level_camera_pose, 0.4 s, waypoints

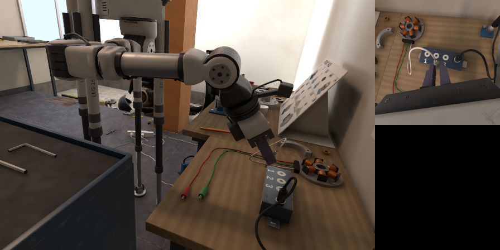R 197 249 426, 57 82 1, 2 0 -100, 11. Base. Camera 356, 3 40 92, 100 -7 0
R549562357557582501502500400011 B500500500

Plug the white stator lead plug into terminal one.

R561566365580559490488500401000
